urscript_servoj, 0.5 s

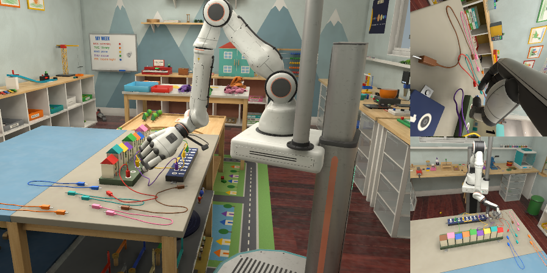R joints -14 38 137 112 65 116, 500 266 828, 65 21 -73, -19 98 11, 10, tips 25 44 155, 25 89 157, 9 61 105, -14 57 93, -30 55 84. Torso joints 576. Base. Camera -274 1303 1338, 43 -86 -28, -89 -45 2
servoj([-0.2434, 0.6557, 2.3872, 1.9530, 1.1325, 2.0209])
rq_move(237)
set_thumb([0.025, 0.044, 0.155])
set_index([0.025, 0.089, 0.157])
set_middle([0.009, 0.061, 0.105])
set_ring([-0.014, 0.057, 0.093])
set_little([-0.030, 0.055, 0.084])
set_torso([0.576])
set_base([0.000, 0.000, 0.0000])

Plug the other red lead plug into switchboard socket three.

servoj([-0.1321, 0.6068, 2.3347, 1.2565, 1.0156, 2.3546])
set_middle([0.009, 0.062, 0.105])
set_ring([-0.014, 0.057, 0.094])
set_base([0.000, 0.000, -0.0002])
